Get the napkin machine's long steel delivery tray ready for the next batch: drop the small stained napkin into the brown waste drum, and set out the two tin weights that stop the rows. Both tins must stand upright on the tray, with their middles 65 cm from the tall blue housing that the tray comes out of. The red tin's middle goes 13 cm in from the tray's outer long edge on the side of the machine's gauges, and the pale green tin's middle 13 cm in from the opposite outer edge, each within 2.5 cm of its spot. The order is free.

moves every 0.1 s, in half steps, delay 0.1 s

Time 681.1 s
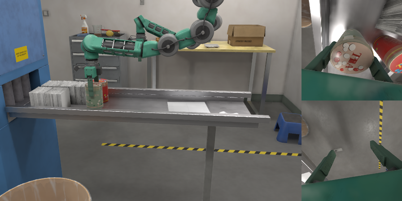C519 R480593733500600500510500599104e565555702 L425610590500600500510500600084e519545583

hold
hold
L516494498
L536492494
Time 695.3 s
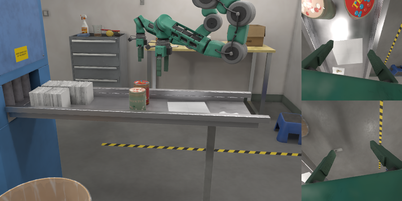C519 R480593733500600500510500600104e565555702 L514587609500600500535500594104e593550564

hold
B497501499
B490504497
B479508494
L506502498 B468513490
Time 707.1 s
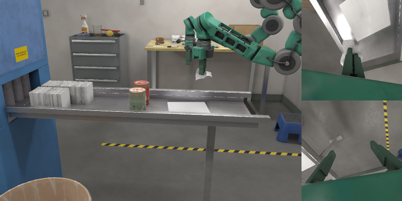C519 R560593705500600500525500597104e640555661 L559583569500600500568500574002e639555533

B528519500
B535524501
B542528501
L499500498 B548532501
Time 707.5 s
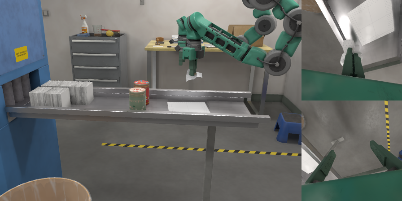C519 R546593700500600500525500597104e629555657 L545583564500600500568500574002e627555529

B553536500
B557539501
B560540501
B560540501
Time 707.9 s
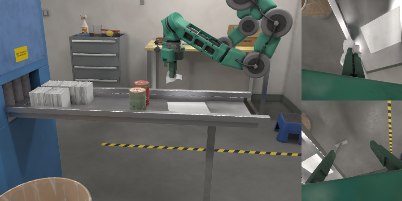C519 R517593689500600500525500597104e597555646 L516583553500600500568500574002e596555518

B559539501
B557538501
B554537501
B550534500
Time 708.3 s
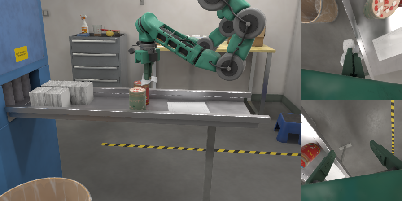C519 R492592681500600500524500597104e576555639 L492583545500600500567500574002e576555511

B545530500
B538525500
B530521501
B523512501
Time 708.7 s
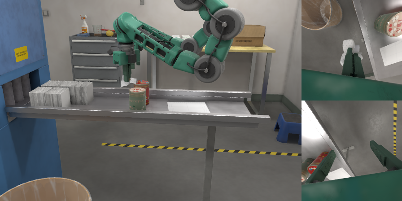C519 R470592673500600500524500597104e551555630 L470583537500600500567500574002e551555502

B515505500
hold
hold
hold
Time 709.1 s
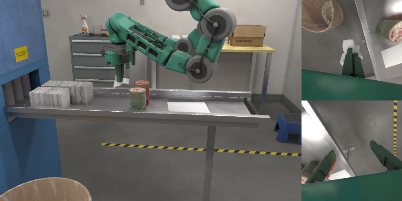C519 R467592673500600500524500597104e547555629 L466583537500600500567500574002e547555501

hold
hold
hold
L499502498
L489514490
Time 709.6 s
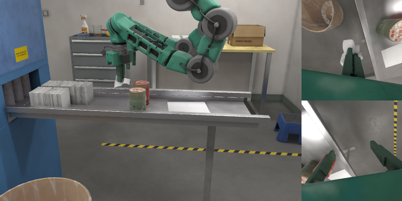C519 R467593672500600500524500597104e547555629 L467583537500600500567500574002e547555501

L476528480e496508511
L457548467e490514517
L443564455
L435574448
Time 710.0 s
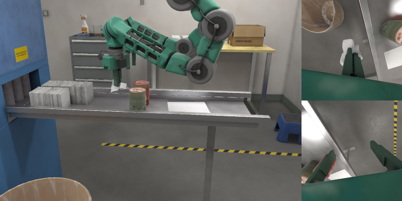C519 R467593672500600500524500597104e547555629 L461590531501600500567499574002e545558505

L434574446
L434576446
L434578446
L434578446
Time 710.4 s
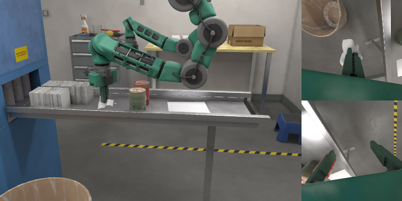C519 R467592672500600500524500597104e547555629 L447606521501600500567499574002e537563508

L434578446
L437580447
L438582449
L438580449
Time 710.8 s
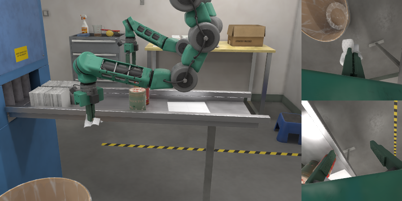C519 R467592672500600500524500597104e547555629 L434622510501600501567499574002e527567509

L436580450499500503500
L438584449
L439584451
L439584451
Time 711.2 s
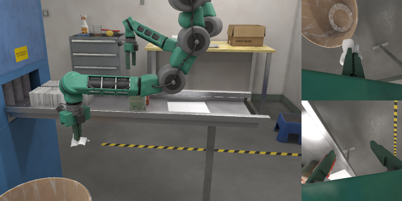C519 R467592672500600500524500597104e547555629 L422639500501600500567499574002e513567508

L439584451
L441584450
L444582453
L449572459
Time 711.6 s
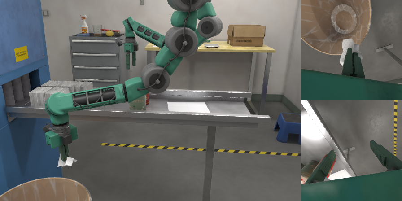C519 R467592673500600500524500597104e547555629 L410656489501600501567499574002e496564503

L455558467
L464548472
L472538477
L485520487
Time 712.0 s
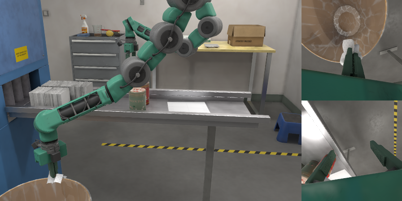C519 R467592673500600500524500597104e547555629 L402668483501600500567499574002e479554498

L494506496
hold
hold
hold
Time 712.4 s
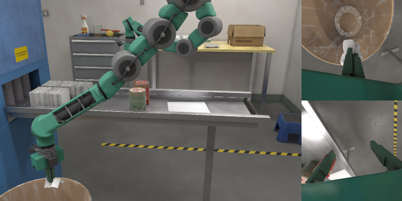C519 R467593673500600500524500597104e547555629 L401670482500600500567500574002e476552498

hold
L501500502500500500540
L503498501500500500540
L502496499500500500540
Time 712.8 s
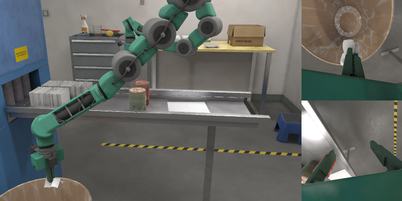C519 R467592672500600500524500597104e547555629 L401670482500600500567500574003e477553498

L502496499500500500540
L500496500500500500540
L500494500500500500540
L500494500500500500540
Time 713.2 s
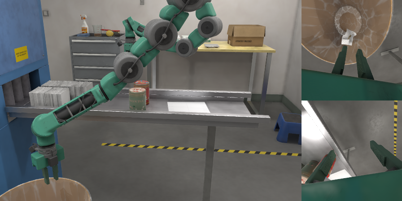C519 R467593672500600500524500597104e547555629 L401669482500600500567500574036e479554498

L503496501500500500540
L503494501500500500540
L503484501500500500540
L507474501500500500540
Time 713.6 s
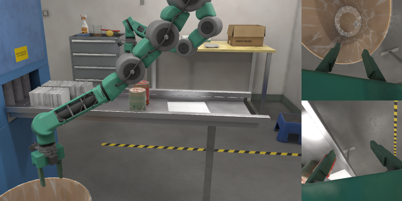C519 R467592672500600500524500597104e547555629 L401667482500600500567500574072e481556499

L512456503500500500532
L519442504
L519430504
L519432503
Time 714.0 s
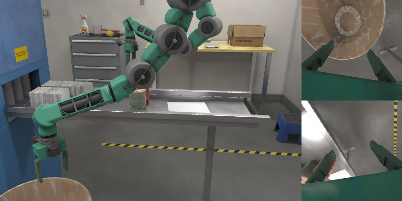C519 R467593673500600500524500597104e547555629 L404656483500600500567500574104e492561501

L514446502
L510462502
L505482502
hold
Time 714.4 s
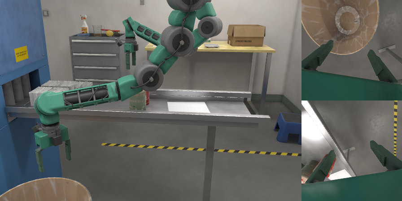C519 R467593672500600500524500597104e547555629 L407647483500600500567500574104e497563502

L500500500
hold
hold
hold
